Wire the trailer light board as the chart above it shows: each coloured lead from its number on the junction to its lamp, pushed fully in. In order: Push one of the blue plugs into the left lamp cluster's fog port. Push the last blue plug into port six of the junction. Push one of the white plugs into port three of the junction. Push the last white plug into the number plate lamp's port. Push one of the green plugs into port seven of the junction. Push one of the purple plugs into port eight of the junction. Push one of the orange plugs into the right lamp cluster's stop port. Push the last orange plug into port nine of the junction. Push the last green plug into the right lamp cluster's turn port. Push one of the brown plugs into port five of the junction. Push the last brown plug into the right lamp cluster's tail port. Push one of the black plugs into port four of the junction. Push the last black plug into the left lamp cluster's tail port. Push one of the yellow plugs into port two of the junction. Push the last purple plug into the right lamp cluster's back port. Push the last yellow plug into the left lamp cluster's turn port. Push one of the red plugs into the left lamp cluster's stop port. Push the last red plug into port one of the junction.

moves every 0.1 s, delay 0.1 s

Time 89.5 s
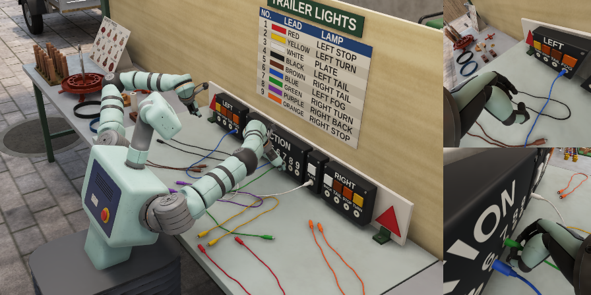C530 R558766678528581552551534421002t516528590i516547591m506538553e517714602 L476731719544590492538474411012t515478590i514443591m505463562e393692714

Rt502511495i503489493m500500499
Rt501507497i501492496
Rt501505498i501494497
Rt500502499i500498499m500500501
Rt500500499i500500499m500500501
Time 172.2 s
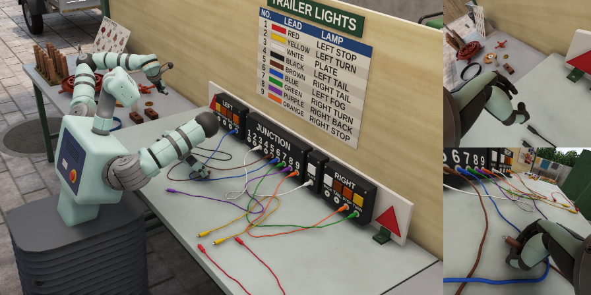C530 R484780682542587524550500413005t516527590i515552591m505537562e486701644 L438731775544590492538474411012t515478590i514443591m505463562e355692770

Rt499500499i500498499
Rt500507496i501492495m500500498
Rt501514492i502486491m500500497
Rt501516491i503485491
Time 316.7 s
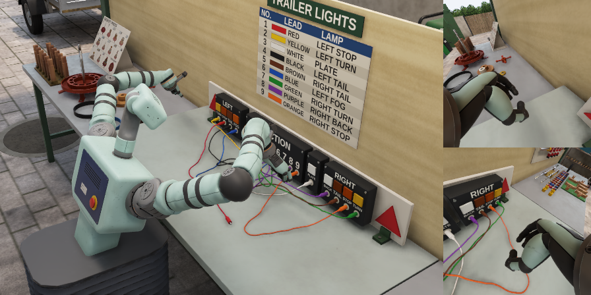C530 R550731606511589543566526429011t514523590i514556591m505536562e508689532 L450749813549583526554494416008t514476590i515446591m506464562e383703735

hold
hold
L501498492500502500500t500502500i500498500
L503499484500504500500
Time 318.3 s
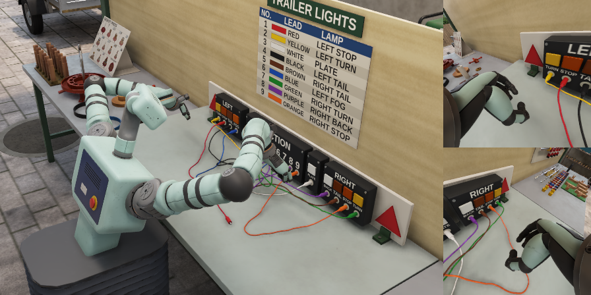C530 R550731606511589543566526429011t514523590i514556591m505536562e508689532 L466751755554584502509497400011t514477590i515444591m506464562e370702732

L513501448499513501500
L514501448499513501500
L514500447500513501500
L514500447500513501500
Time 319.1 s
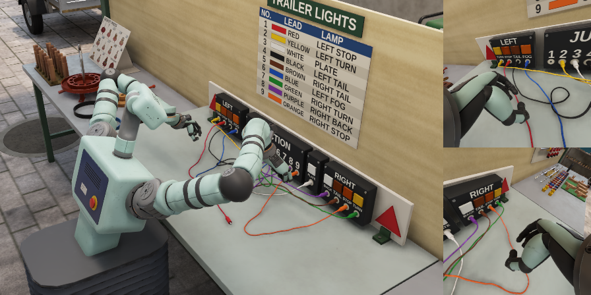C530 R550731606511589543566526429011t514523590i514556591m505536562e508689532 L478752708550585483471498404011t514477590i515444591m506464562e389694732

L514499448500513500500
L514499449500513500500e541490486
L514498449500513500500e541490483
L513498448500513500500e541494481
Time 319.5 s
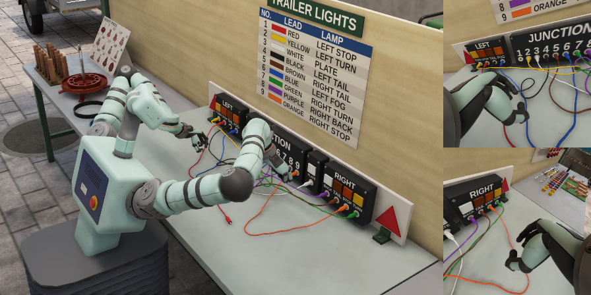C530 R550731606511589543566526429011t514523590i514556591m505536562e508689532 L484753685544586475453499412011t514477590i515444591m506464562e407688727

L513500449500512500500e540496480
L514501449500512500500e539497478
L514501449500513500500e537499475
L513502449500513500500
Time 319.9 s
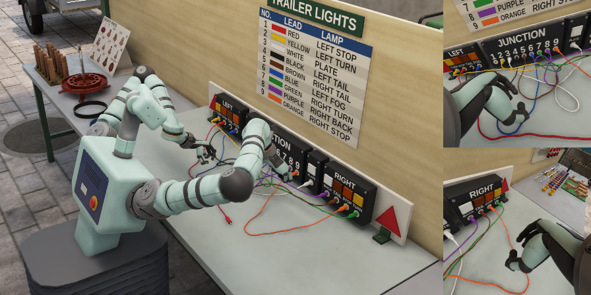C530 R550731606511589543566526429011t514523590i514556591m505536562e508689532 L490753662538587468438499422011t514477590i515444591m506464562e425685716

L513502449500513500500
L514502450500513499500
L514503450500513499500
L513504452500512500500
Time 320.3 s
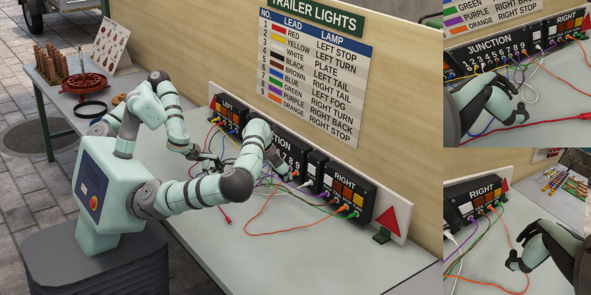C530 R550731605511589543566526429011t514523590i514556591m505536562e508689532 L496755639531587462423499436011t514477590i515444591m506464562e440686703

L512507456500513500500
L511510462500513499500
L509514471500512499500
L507515481500511499500
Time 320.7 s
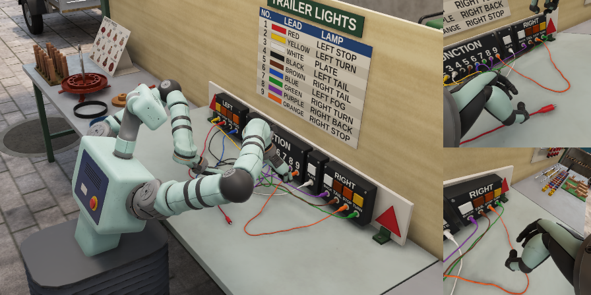C530 R550731605511589543566526429011t514523590i514556591m505536562e508689532 L501758620524588458414499450011t514477590i515444591m506464562e451691690

L505512490500508499500
L502507496500505499500
L500503499
L499500501499501500500
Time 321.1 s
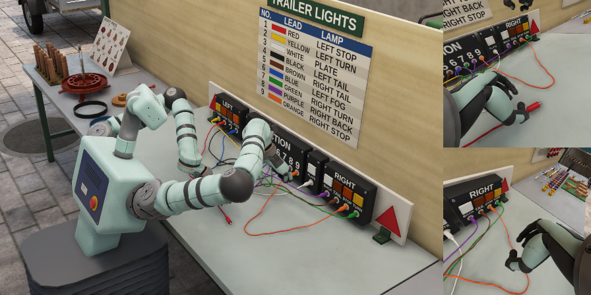C530 R550731606511589543566526429011t514523590i514556591m505536562e508689532 L504765612518588455407500463011t514477590i515444591m506464562e455696688

L499498501
L499498500500500500500
hold
hold
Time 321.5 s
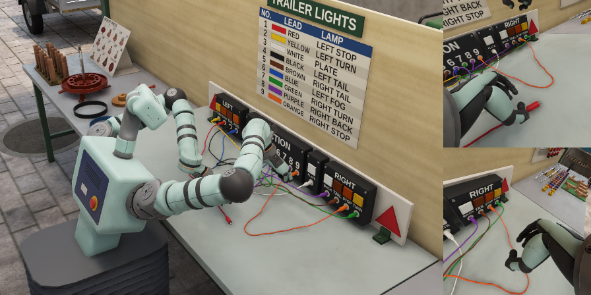C530 R550731605511589543566526429011t514523590i514556591m505536562e508689532 L504765612517588455407500464011t514477590i515444591m506464562e455697688

hold
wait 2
L498499502
hold
hold
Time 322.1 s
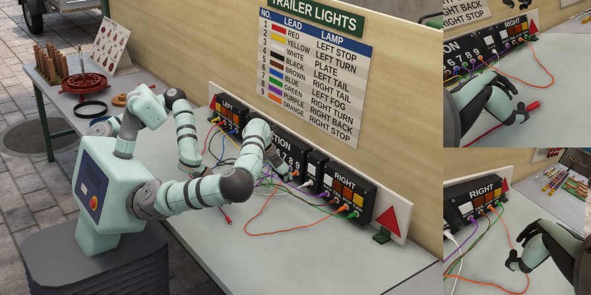C530 R550731605511589543566526429011t514523590i514556591m505536562e508689532 L504765612517588455407500464011t514477590i515444591m506464562e455697688

hold
L499501499
L500504497
L502510493
L502515491
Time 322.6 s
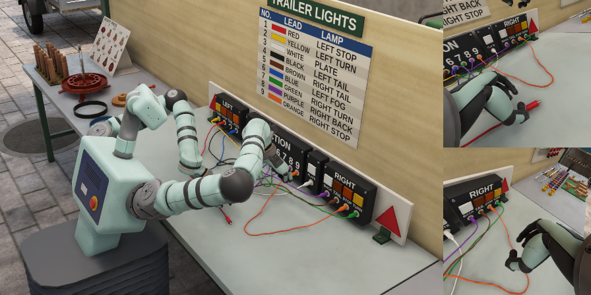C530 R550731605511589543566526429011t514523590i514556591m505536562e508689532 L504767612517588455407500464011t514477590i515444591m506464562e455698688

L502519492
L501521495
L500518498
L499514500
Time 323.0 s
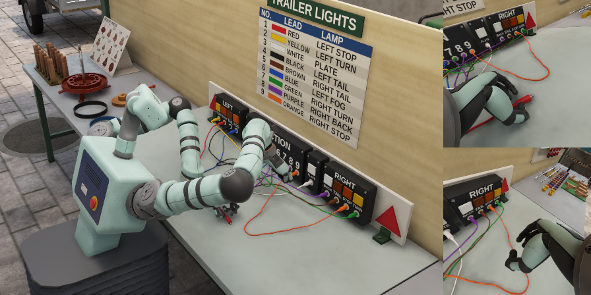C530 R550731605511589543566526429011t514523590i514556591m505536562e508689532 L505776608517588455407500464011t514477590i515444591m506464562e459704684

L498509501
L498504500
L499502500
Lm499500501
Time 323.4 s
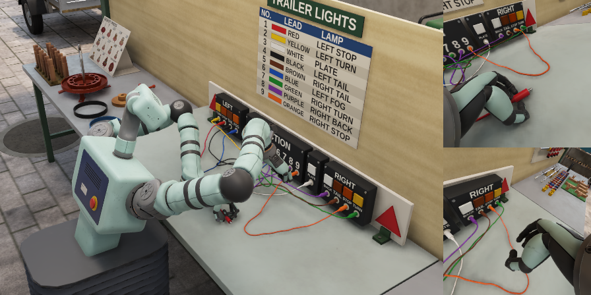C530 R550731605511589543566526429011t514523590i514556591m505536562e508689532 L505780608517587455407500464011t515477590i515444591m506464562e460707683

hold
Li499499501
hold
Lt499498501i499502501
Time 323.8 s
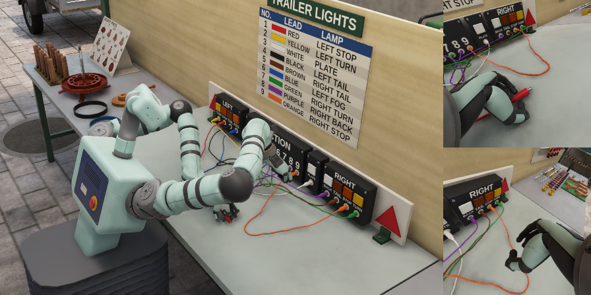C530 R550731605511589543566526429011t514523590i514556591m505536562e508689532 L505780608517587455407500464011t515477590i515444591m505464562e460707683

Lt499496501i500504501
Lt500496501
Lt500496500i501505500
Li500505500
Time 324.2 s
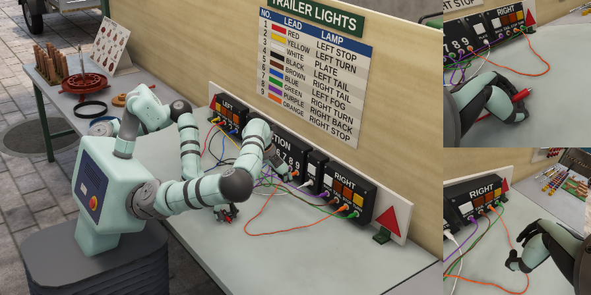C530 R550731605511589543566526429011t514523590i514556591m505536562e508689532 L505780608517587455407500464007t515475590i515447591m505464562e460707683

Li500505500
Lt499503500i500501500
Lt499496498i501505498m500500499
Lt500488494i502511493m501500497
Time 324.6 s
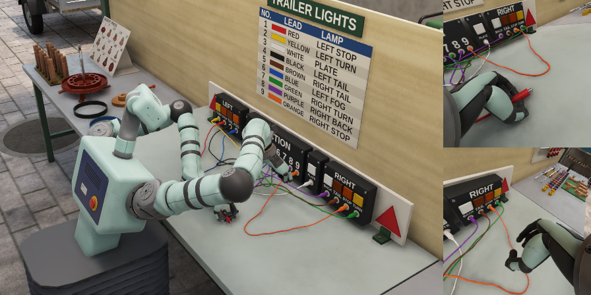C530 R550731605511589543566526429011t514523590i514556591m505536562e508689532 L506780608518587455407500464004t516474590i515450591m505464562e460707683

Lt501483491i503515490
Li503514492m500500497
Lt501484492i503514492m500500497
hold
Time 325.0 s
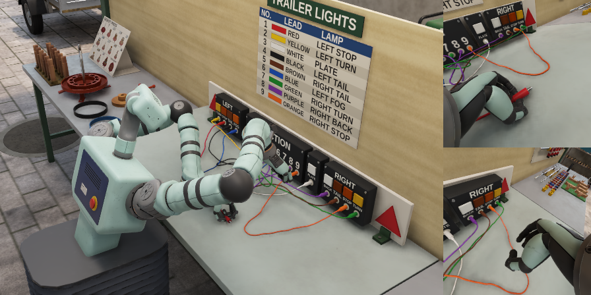C530 R550731605511589543566526429011t514523590i514556591m505536562e508689532 L505780608517588455407500464001t516471588i516452589m506464559e460707683

Lm500500497
hold
L498499501
L497494504500498500500i503515492m500500498
L496486508499494501500
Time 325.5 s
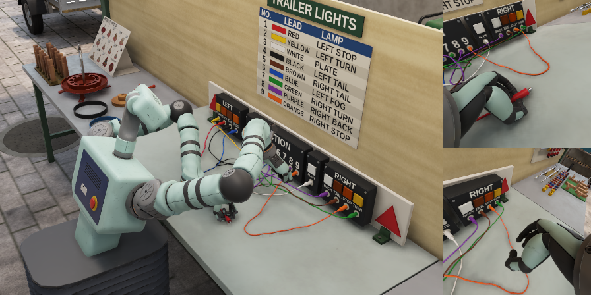C530 R550731605511589543566526429011t514523590i514556591m505536562e508689532 L505780608517588455407500464000t515471589i516452590m505464555e460707683

L495473516499490501500t501489495i502512494m500499498
L494464525498486502500t501493497i501508496m500499498
L496462533498484503500
L499463539498483503500t502491496i501510494m500499499
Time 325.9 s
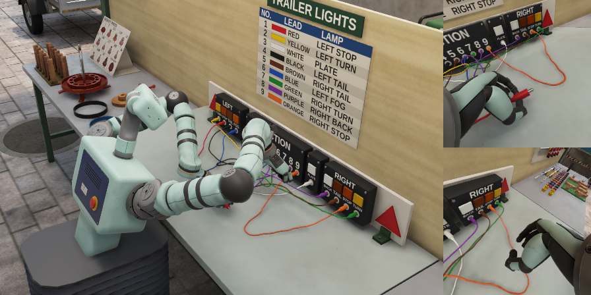C530 R550731605511589544566526429011t514523590i514556591m505536562e508689532 L504770615522587456413497451001t515471589i516451591m505463553e456699687

L501465542498482502500t502488494i503512493
L503468544498481502500t502486493i503513491
L503474545497481503500t502485492i503515490
L503479546497481502500t502484492
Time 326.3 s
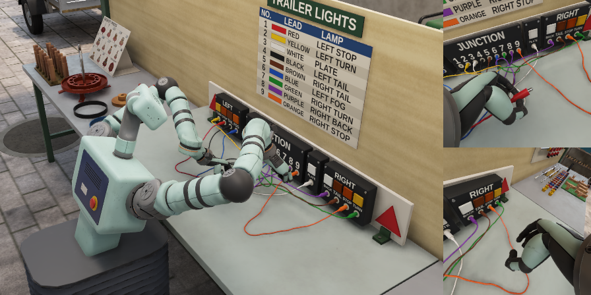C530 R550731605511589543566526429011t514523590i514556591m505536562e508689532 L506754636531586461432491427002t515471589i515452591m505462552e447690697

L503486546497481502500t502483491i503517489
L503492546497481502500
L503495545497481501500
L502497545497482501500
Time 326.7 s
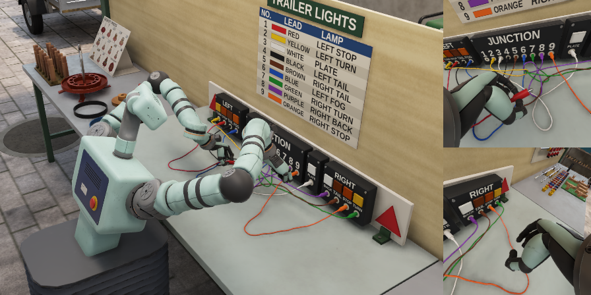C530 R550731605511589543566526429011t514523590i514556591m505536562e508689532 L508749657539585466456485411001t515471589i516452591m505462552e438687706

L502498545497482501500t503485492i503515490
L503499545497481501500t502489495i501512493
L503499544497481500500t502492497i501509495
L503500545497481500500i502510495
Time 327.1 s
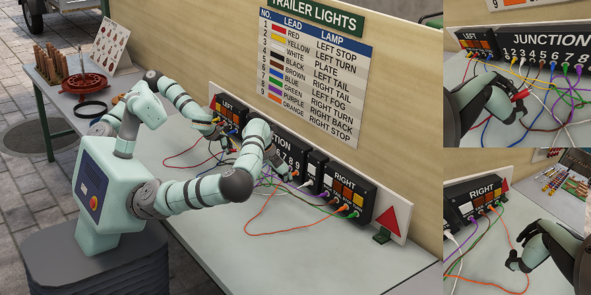C530 R550731605511589543566526429011t514523590i514556591m505536562e508689532 L510749677547584474483479404002t515471589i517452591m505462552e433689713

L503503545497481500500t502489495i501512493
L503505545497481499500t501492497i501508495
L503507544497482499500t502490496i499510494
L503509544497482499500t502488495i500512493
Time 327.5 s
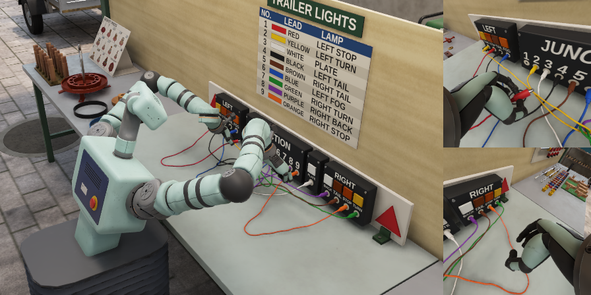C530 R550731605511589543566526429011t514523590i514556591m505536562e508689532 L512751697553583484511474404002t515472590i517452592m505462552e429692718

L503512543498481498500t502486493i500514491
L504514540498481498500t503485492i500515489
L506516532497484499500t503483491i501517488
L508519524498486499500t503483490
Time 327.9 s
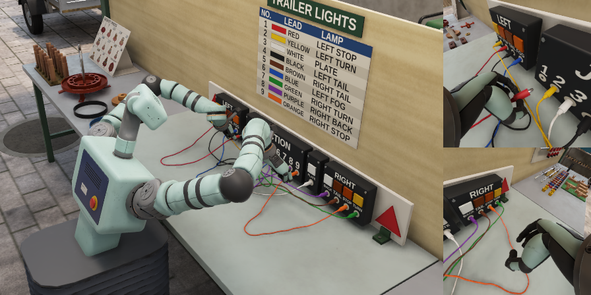C530 R550731606511589543566526429011t514523590i514556591m505536562e508689532 L514757714557582494534470411002t515471590i517452591m505462552e430697720

L509519516499489498500
L510517509499492498500
L509513507499494499500
L508507506500496500500t501483491
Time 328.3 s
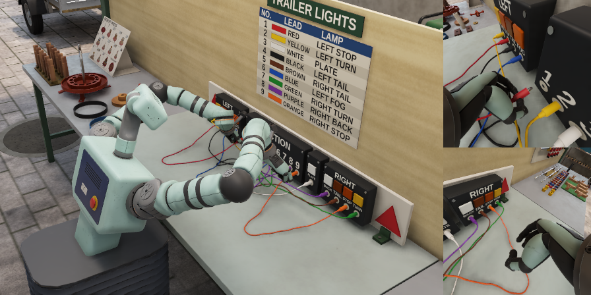C530 R550731606511589543566526429011t514523590i514556591m505536562e508689531 L520766723559581502549466420001t516471589i516452591m505462552e435704720

L506503504t500486493i502514492
L504500502t500488495i502512494
L501498501500500499500t500492497i501509496
hold
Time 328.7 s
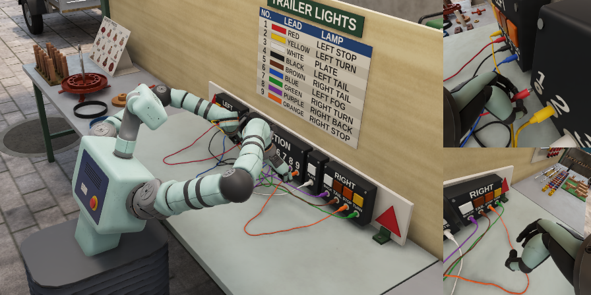C530 R550731606511589543566526429011t514523590i514556591m505536562e508689531 L523768725559581504551466421002t515471590i516452592m505462552e438707718

hold
Lt501491496i502510494
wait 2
L500499500
L501500500
L503500501
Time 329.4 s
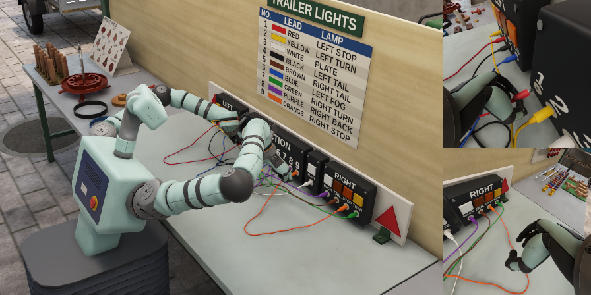C530 R550731606511589543566526429011t514523590i514556591m505536562e508689532 L523768725559581504551466421002t515471590i515452592m505462552e438707718

L505500502
L505500502
L503499503
L502498502
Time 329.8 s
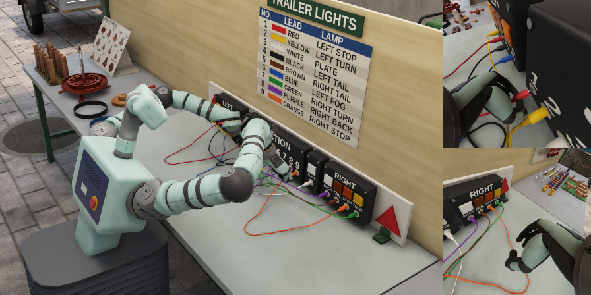C530 R550731606511589543566526429011t514523590i514556591m505536562e508689532 L525768726559581504551466421002t515471590i515452592m505462552e440708717

L501496501t501489495i502512493
L501496501t502487494i503513492
L501496501t502486493i502515491
Lt502484492i501517489
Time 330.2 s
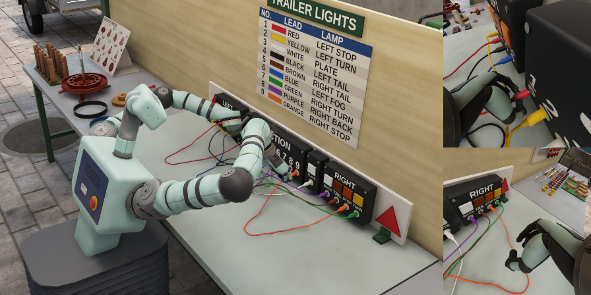C530 R550731606511589543566526429011t514523590i514556591m505536562e508689532 L525768726559581504552466421001t514471590i516451592m505462552e441708716

Lt503483490i504518487
Lt503482490i504519487
hold
hold
L500497500
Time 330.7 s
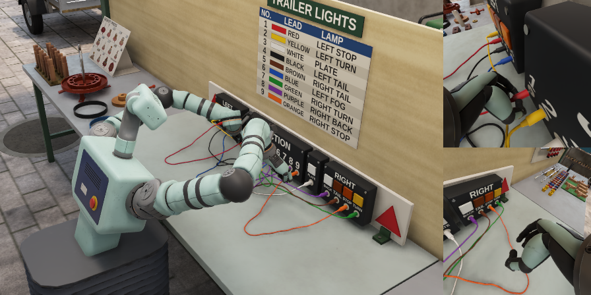C530 R550731606511589543566526429011t514523590i514556591m505536562e508689532 L526768726559581504552466421001t514470589i515452592m505462552e441708716

hold
L501496501
L502495501
L504496502
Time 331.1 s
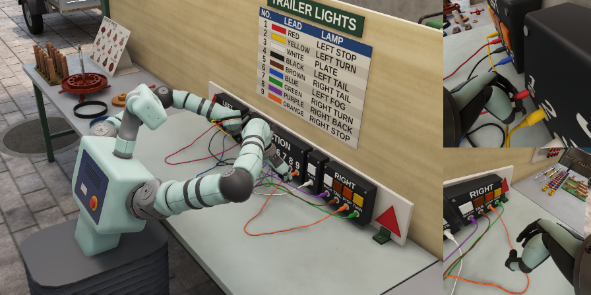C530 R550731606511589543566526429011t514523590i514556591m505536562e508689532 L526767726559581504552466421001t514470589i515451592m505462552e441708716

L505497504
L506497504
L506498503
L505498503
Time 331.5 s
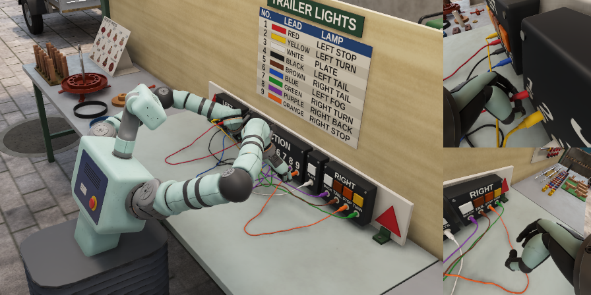C530 R549731606511589543566526429011t514523590i514556591m505536562e508689532 L527767727559581504552466421000t513470589i515451592m505462552e441708715

hold
L502497501
L500497499
L499497499
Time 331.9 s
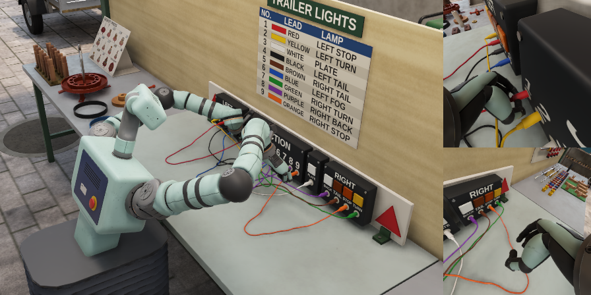C530 R550731605511589543566526429011t514523590i514556591m505536562e508689532 L527767727559581504552466421000t513470589i515451592m505462552e442708715

L499497499
L499497499
hold
hold
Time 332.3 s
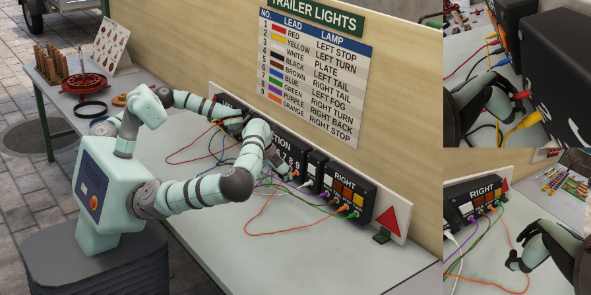C530 R550731606511589543566526429011t514523590i514556591m505536562e508689532 L527767727559581504552466421001t514470589i515451592m505462552e441708716

L499498499
hold
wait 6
R498498498t500496500i500504500 Lt501487493i503514491
R497499495500501500500t499491500i499510500 Lt500496498i501505498
